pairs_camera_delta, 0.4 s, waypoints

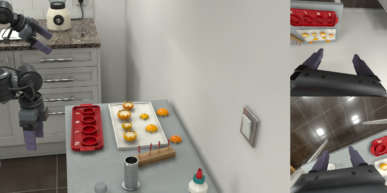R -343 136 1211, -3 90 44, 6 -44 89, 63. L -391 -216 1563, 65 47 59, -16 -68 72, 94. Base. Camera 854, 3 -89 -45

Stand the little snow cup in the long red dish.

R: position x=+2 y=-1 z=+1 rotation rx=+0.1 ry=+0.0 rz=-0.1 | L: position x=+2 y=-2 z=+1 rotation rx=+0.1 ry=+0.0 rz=-0.1 | base forward=+58 left=+33 turn_left=+2.8
